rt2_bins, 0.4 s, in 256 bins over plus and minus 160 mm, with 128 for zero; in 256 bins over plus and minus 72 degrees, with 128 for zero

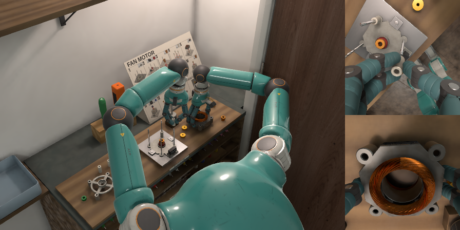R 544 -311 48, 0 -1 -100, -18 98 -1, 85, tips 0 -52 145, 12 51 147, -12 51 147. L 476 -131 170, 3 5 -100, -68 -73 -5, 0, tips 0 7 145, 12 -10 147, -12 -9 146. Base. Camera -371 440 1046, 64 -42 -64, -56 -83 -1

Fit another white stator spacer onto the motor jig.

0 128 128 128 128 128 128 113 128 128 128 128 128 128 128 128 128 127 127 118 130 125 128 255 128 128 128 128 128 128 128 128 128 128 128 128
